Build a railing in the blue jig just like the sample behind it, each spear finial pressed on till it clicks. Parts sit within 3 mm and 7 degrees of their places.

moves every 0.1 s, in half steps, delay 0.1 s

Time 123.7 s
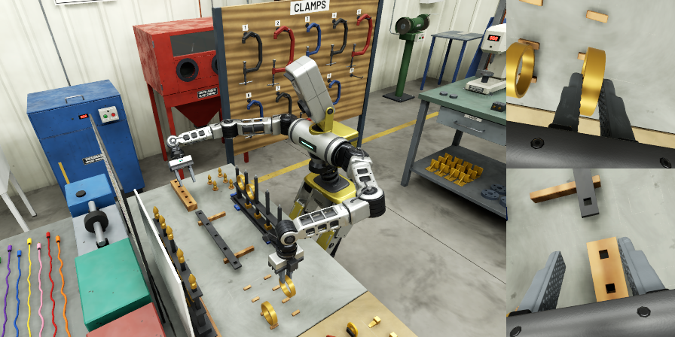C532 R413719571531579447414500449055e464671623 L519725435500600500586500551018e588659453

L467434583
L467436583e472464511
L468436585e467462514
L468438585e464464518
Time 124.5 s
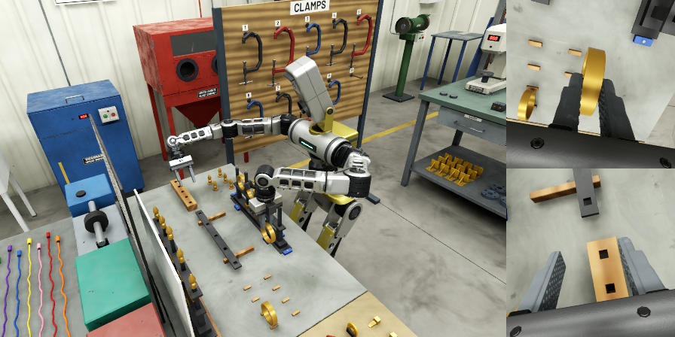C532 R413719571531579447414500449055e464671623 L504697472500600500586500551018e575645459

L471444590
L474446591
L476448592e455460544
L480450595e457460548
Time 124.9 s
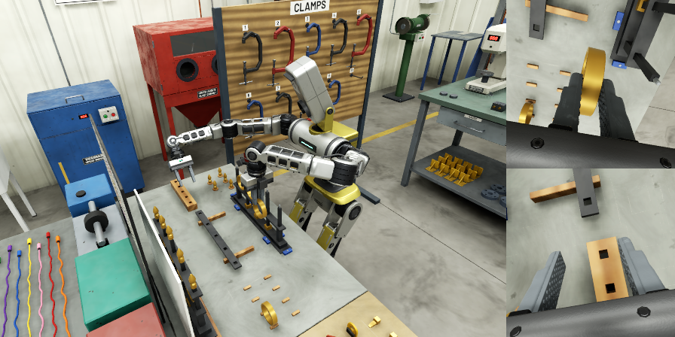C532 R413719571531579447414500449055e464671623 L498684492500600500586500551018e564638467

L483456597e458466550
L489464599e462472550
L505480600e472476543
L524502593e484484530
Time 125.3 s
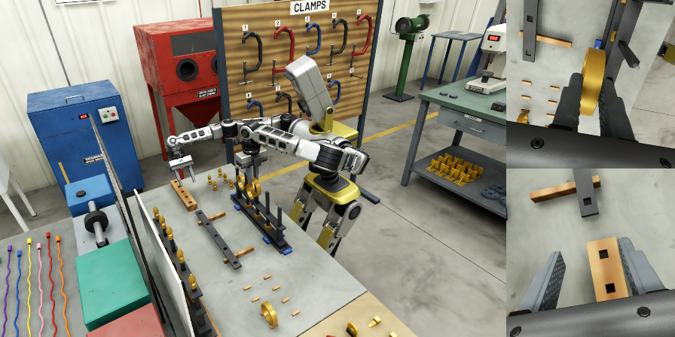C532 R413719571531579447414500449055e464671623 L493675513500600500586500551018e555630477

L535518574e494490514
L538526555502500499500e498496505
L525518528
L508506507
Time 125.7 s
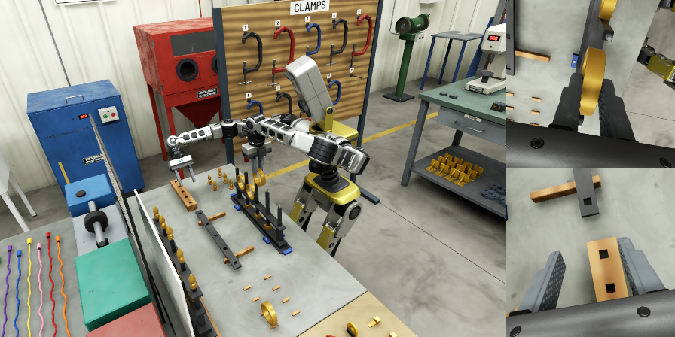C532 R413719571531579447414500449055e464671623 L500678530500600500586500551018e553627482

hold
hold
L500510500
L500524500
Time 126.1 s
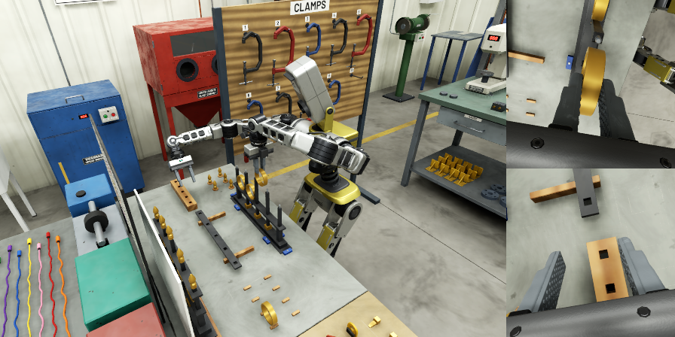C532 R413719571531579447414500449055e464671623 L501678531500600500586500552018e553628482

L500540500
L500550500
L500556500
L502560499
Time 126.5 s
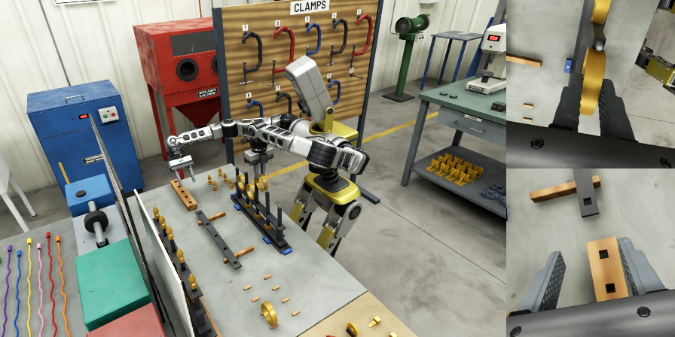C532 R413719571531579447414500449055e464671623 L501687531500600500586500551018e552631480

L502562499
L500562500
L500564500e489522496
L500560500e488520499
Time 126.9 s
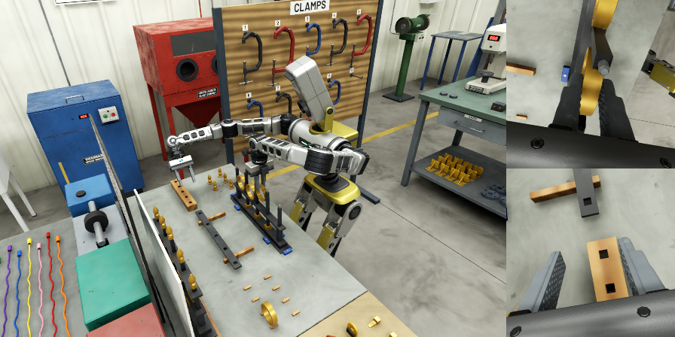C532 R413719571531579447414500449055e464671623 L501700531500600500586500552018e549637478

L500542500
L500524500
L500510500
hold
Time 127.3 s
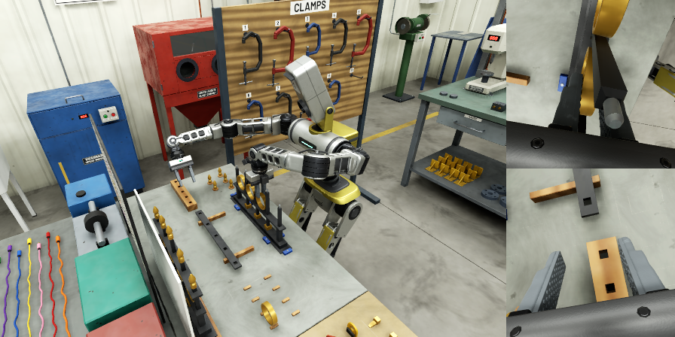C532 R413719571531579447414500449055e464671623 L501710531500600500586500551018e547641478

hold
L500502500500502500510
L500502500500502500509
hold
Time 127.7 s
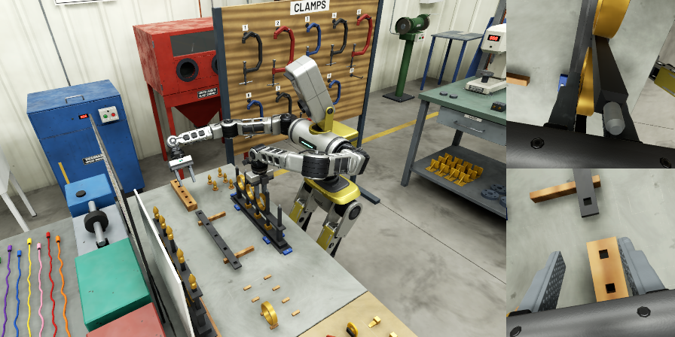C532 R413719571531579447414500449055e464671623 L501711531500600500586500551028e547641478

hold
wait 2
L500474500500498500518
L496450496
L477448480499500498500
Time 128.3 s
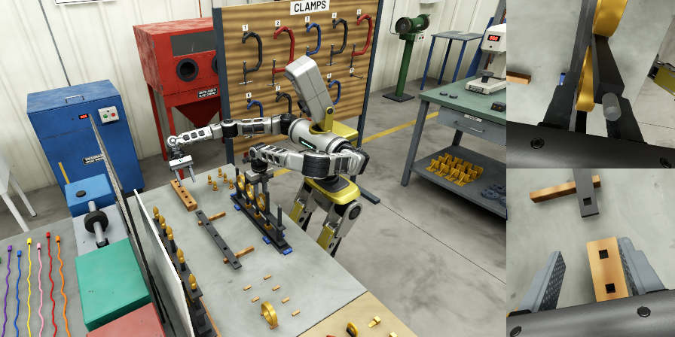C532 R413719571531579447414500449055e464671623 L501707531500600500586500551043e547640478

L457456459496500497500
L447470437494500496500
L446480417494502496500
L457496403495500498500
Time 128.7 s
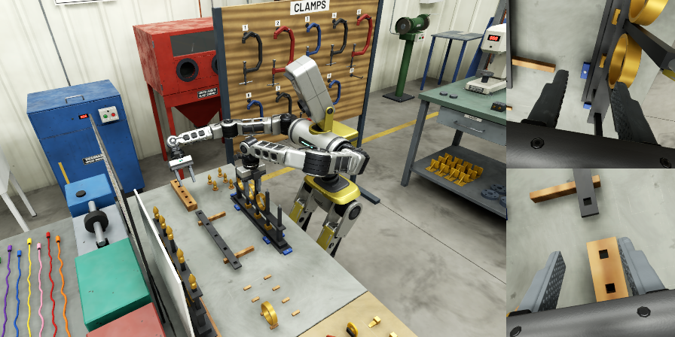C532 R413719571531579447414500449055e464671623 L491699520502600497586499551045e548638479

L471508396495500498500
L484516394494500496500e515510481
L491520395492500497500
L498524396493500499500
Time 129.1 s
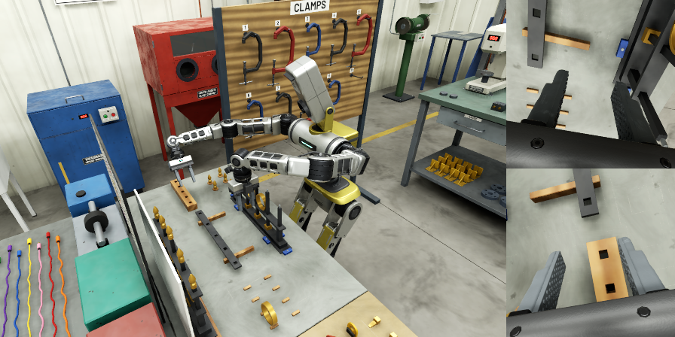C532 R413719571531579447414500449055e464671623 L486701497505600493586499551045e550641475

L504528395495500498500
L509532395494500496500
L510532399494500496500
L513532400494500496500
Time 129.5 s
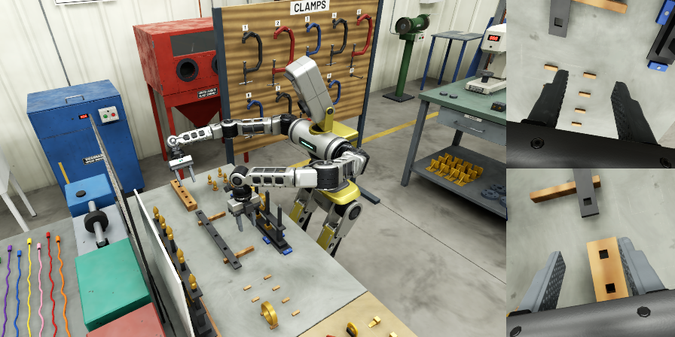C532 R413719571531579447414500449055e464671623 L488707474507599489586499551045e554646470

L514534397492500497500
L517536398
L517536400495500498500
L520534401494500496500
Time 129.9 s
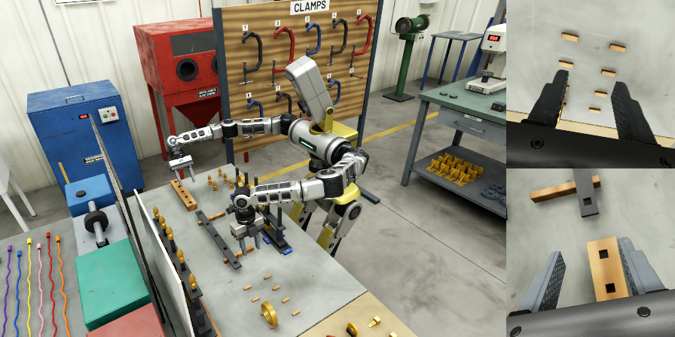C532 R413719571531579447414500449055e464671623 L492715452509598485586499551045e557651466

L521536403492502497500
L526536403492502497500
L529536405494500496500
L526532418495500498500
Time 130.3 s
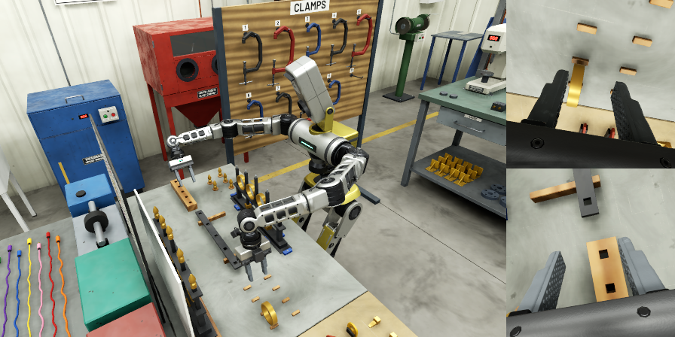C532 R413719571531579447414500449055e464671623 L497723430512597480586499550045e558658464

L521526434495500498500
L513514462
hold
hold
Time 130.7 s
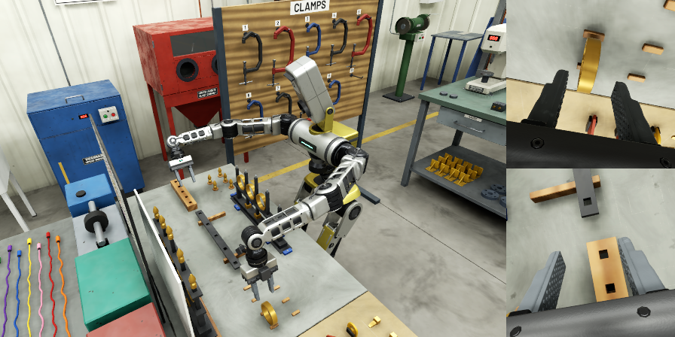C532 R413719571531579447414500449055e464671623 L501727419513597478586499550045e557663464

hold
L502528495500498500500
L505554488
L505554488
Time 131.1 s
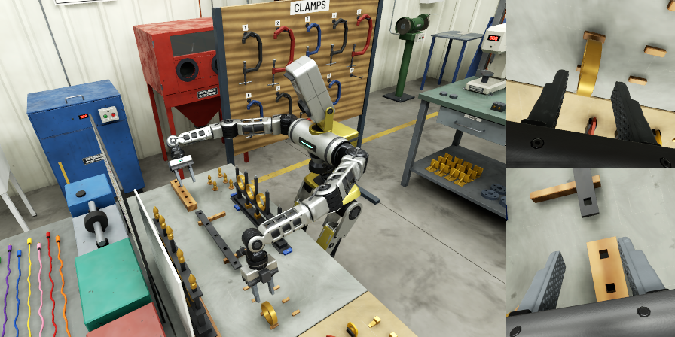C532 R413719571531579447414500449055e464671623 L502731418514597478586499551045e557664464

L503536492
L502518495
L501506497
hold
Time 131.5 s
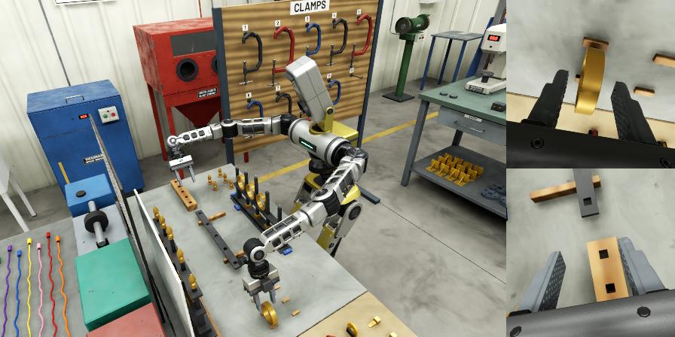C532 R413719571531579447414500449055e464671623 L503738416514597478586499551045e555670465

hold
L500500500498498501460
L500500500498498501460
L500500500500500500470
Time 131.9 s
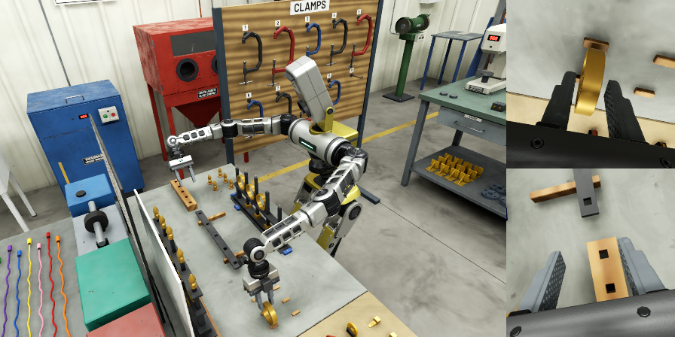C532 R413719571531579447414500449055e464671623 L502738416513596477586500552018e555670465

hold
hold
hold
L499476507
L500452518503500501500
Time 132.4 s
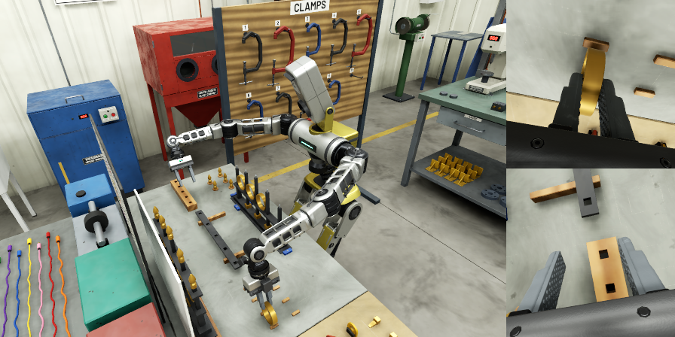C532 R413719571531579447414500449055e464671623 L502738416513597478586500552018e555670465

L501434542504500503500e531440482
L501430569506500504500e538434481
L502430581506500504500e541444484
L501432584506500504500
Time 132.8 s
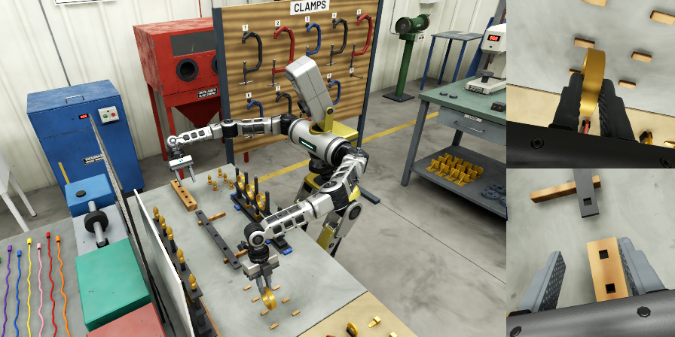C532 R413719571531579447414500449055e464671623 L502726425512597480586500551018e562658461

L500434587507500501500
L500436589507500501500
L500436589506500504500
L501436589506498504500
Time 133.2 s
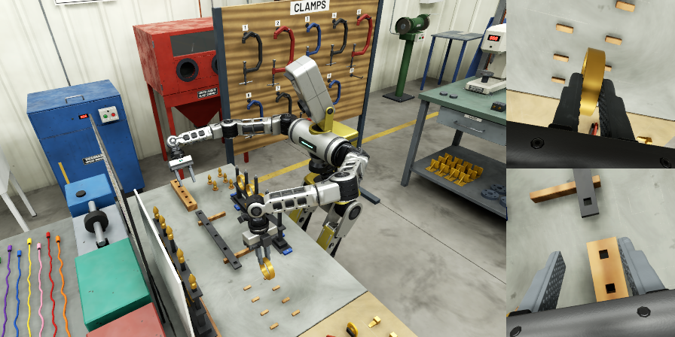C532 R413719571531579447414500449055e464671623 L502711444509598484586500551018e568649460

L502436590508500503500
L503438592508500503500
L503440592506500504500
L503440592506500504500
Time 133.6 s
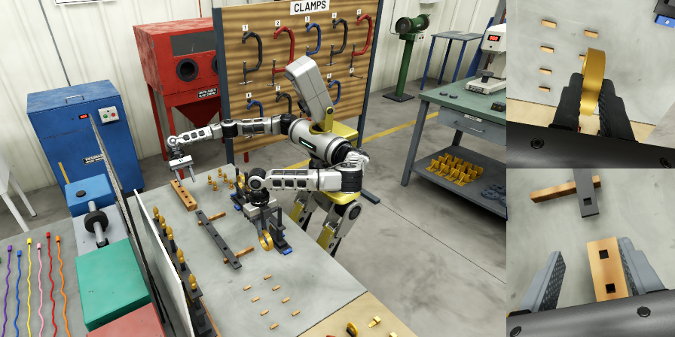C532 R413719571532579447414500449055e464671623 L502698464507599489586500551018e571642462

L503442592508500503500e494464519
L506446593508500503500e491462522
L509450596506500504500
L515456598506500504500
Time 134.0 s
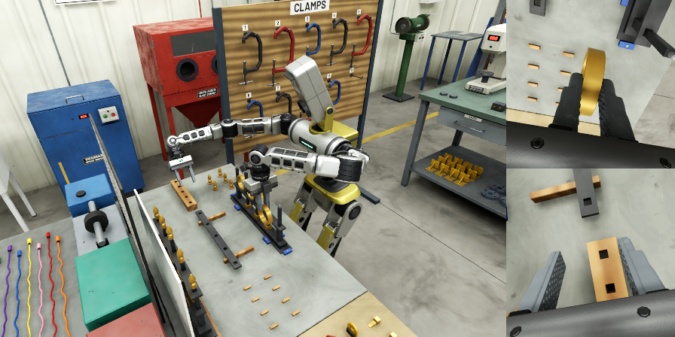C532 R413719571531579447414500449055e464671623 L503685484504600494586500551018e570635465

L522474594505500502500
L530496588505500502500
L537518571506500504500
L537528553505500502500
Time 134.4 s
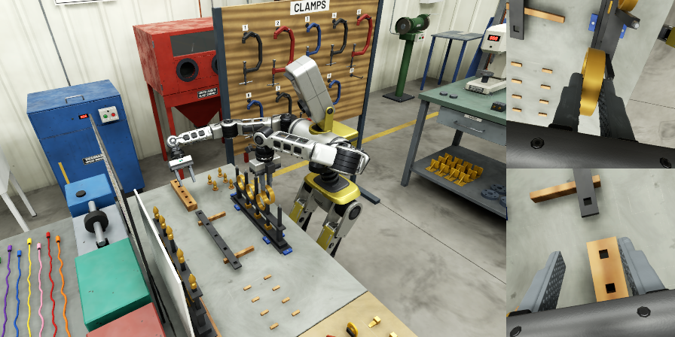C532 R413719571531579447414500449055e464671623 L507680505501600497586500552018e568630469

L522522527
hold
hold
hold
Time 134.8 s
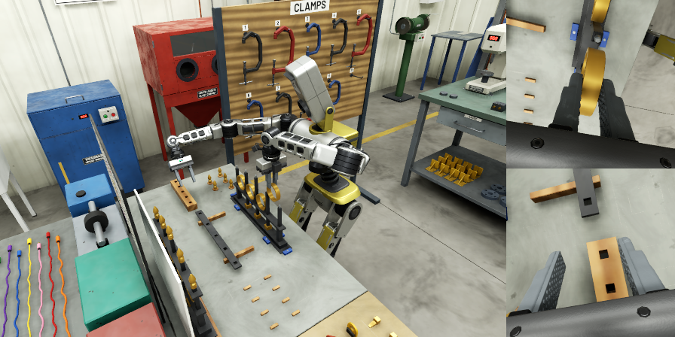C532 R413719571531579447414500449055e464671623 L512684512500600500586500552018e569631468

L500510500
L500524500e501504497
L500538500e498508496
L500548500e495516494
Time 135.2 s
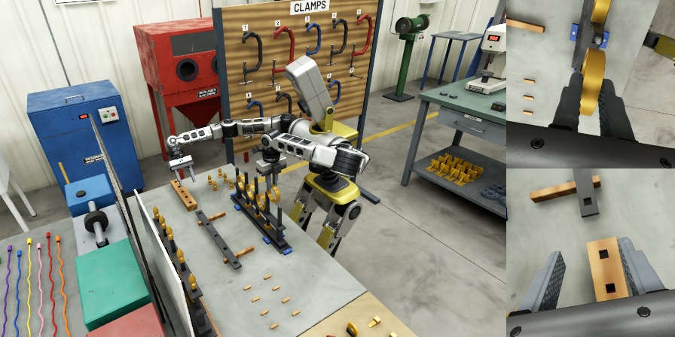C532 R413719571531579447414500449055e464671623 L512687512501600500586500552018e569631468

L498560501e491522491
L500568500e489524492
L500570500
L501566502
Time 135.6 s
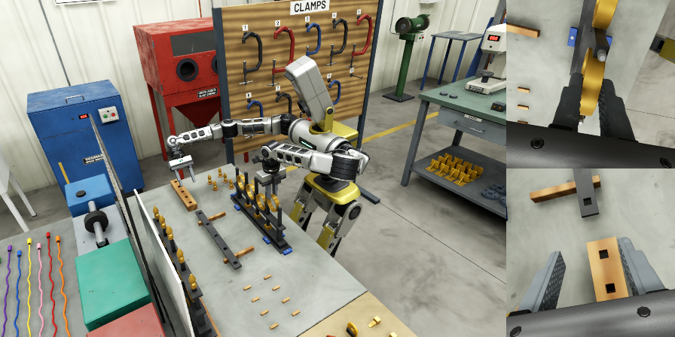C532 R413719571531579447414500449055e464671623 L512699512501600500586500552018e567636466

L501548502
L500526500
L500510500
hold
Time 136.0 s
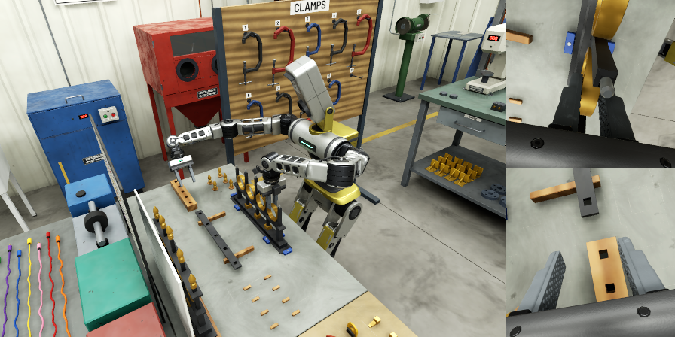C532 R413719571531579447414500449055e464671623 L512710512501600500586500551018e565641465

hold
L500500500502500499510
L500500500502500499509
hold
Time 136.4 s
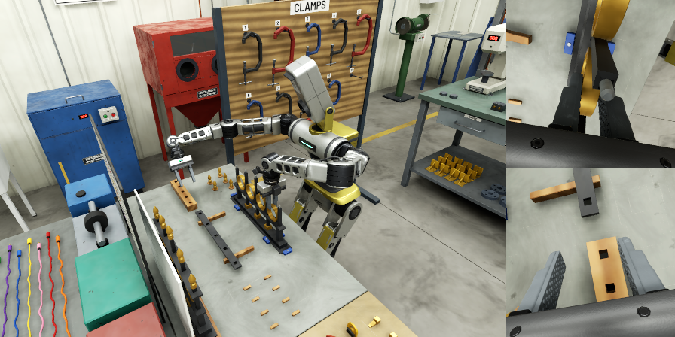C532 R413719571531579447414500449055e464671623 L512711512501600500586499551028e565641465

L500500500
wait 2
R511524481 L500474500501500502528
R523552460 L496450496
R532568448e499524503 L476448474507500505500
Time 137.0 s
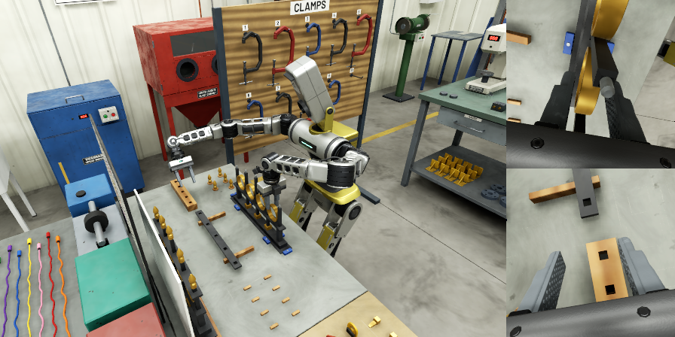C532 R414721570531579447414500449055e464672624 L512709512500600501586499551047e565640465

R534574443 L455460453516500510500
R530568447 L442486433521500512500
R524554459 L437510422521500512500
R514530478 L440536423522500514500e511544481
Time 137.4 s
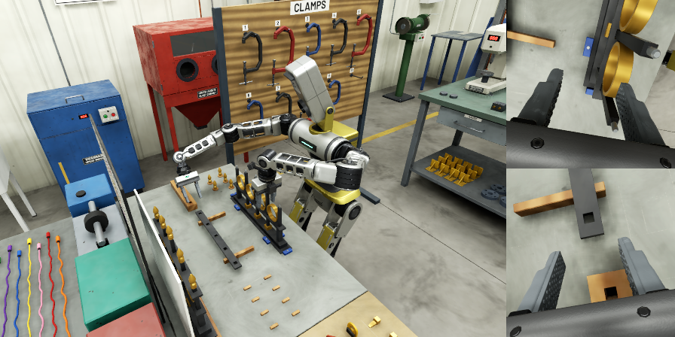C532 R421736558532579447414500449055e465678623 L504700503494599511586500551055e570642462

L447556428522500514500
R500500500 L455570431522500514500
L459578435522500514500
L460582437522498514500
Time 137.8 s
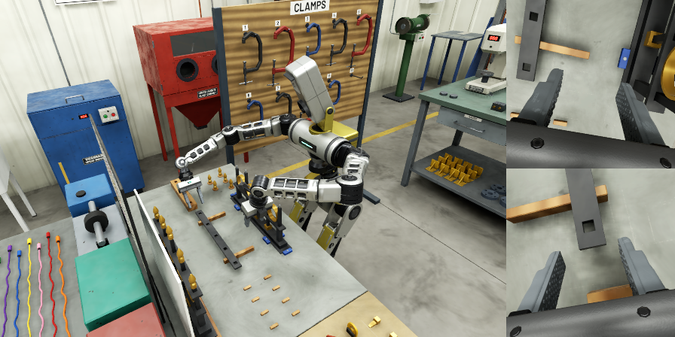C532 R423740555531579447414500449055e465680622 L492711486485595528586499551055e572654458

L461580439523498515500
L461580439521500516500
L461576439521500514500
L464566446519500511500
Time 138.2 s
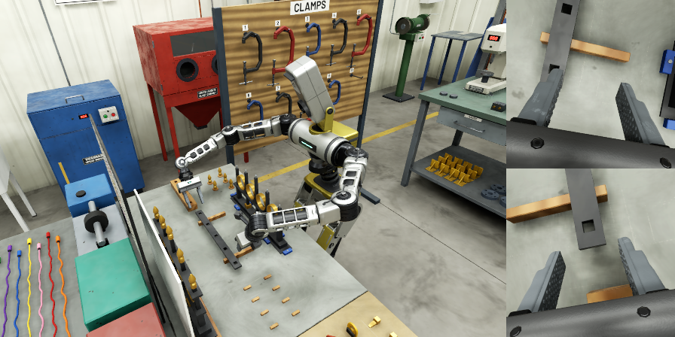C532 R423740555531579447414500449055e465680622 L484729472474586543586500552055e568669458

L472552456516500510500
L484530477
L493510495
hold
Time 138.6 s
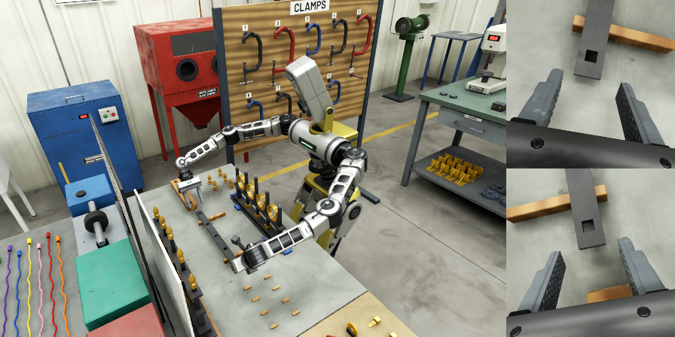C532 R423740555531579447414500449055e465680622 L479740462469579553586499551055e559680464

hold
R508522485 L491520513
R516542470 L483542529501500502500
R516544470 L481544529
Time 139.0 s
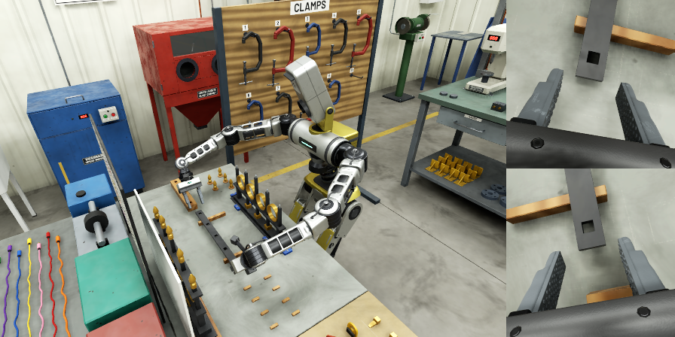C532 R423741554531579447414500449055e465681621 L477742463469579552586500551055e558681465

R510532479 L486530522
R506516490 L493514512
L497506504
hold
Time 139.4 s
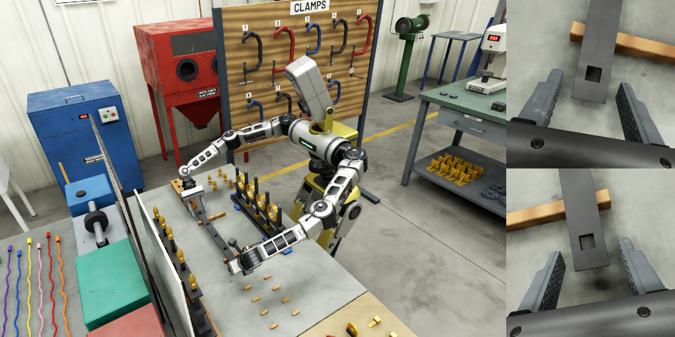C532 R426749549532579447414500449055e466685617 L474749468468579553586500551055e555685468

hold
R498500501500500500460 L500500500500500500460
R500500500500500500460 L500500500500500500460
R500500500500500500460 L500500500500500500460
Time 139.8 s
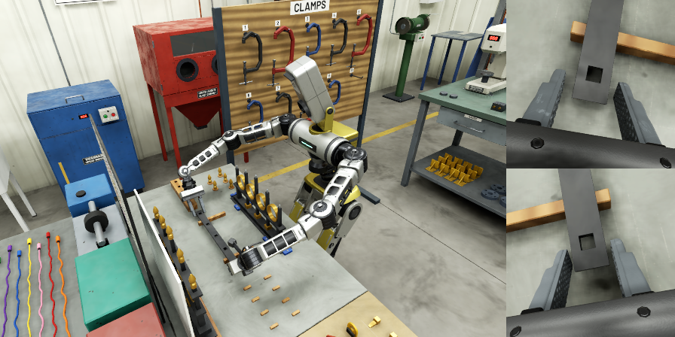C532 R426749549531579447414500449032e466685617 L474749468468579553586500551035e555685468

L500500500500500500490
L500500500500500500490
L500500500500500500490
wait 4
R505470502 L504468503
R510436506 L511436508
R521408516 L520408517
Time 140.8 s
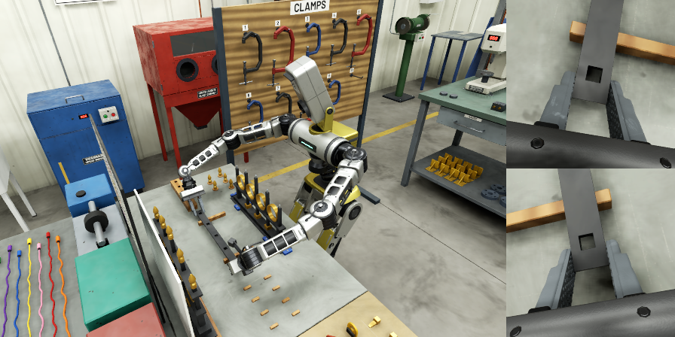C532 R426747550531579447414500449032e466683619 L475747468469579553586500551032e556684467

R533402526e500442572 L532402524e557440456
R537402529 L537400529
R539402530 L539402530
R540404532 L540404532
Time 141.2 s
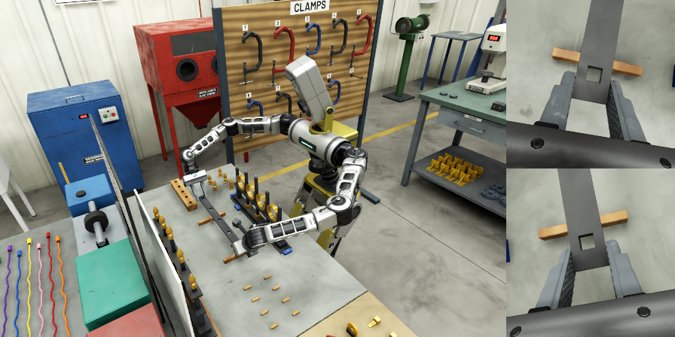C532 R432727554531579447414500449032e465671634 L481727473468579552586500551032e568672458

R543404532 L543404532
R545406533 L545404532
R545406533 L545406533
R547408532 L547408532e544462494
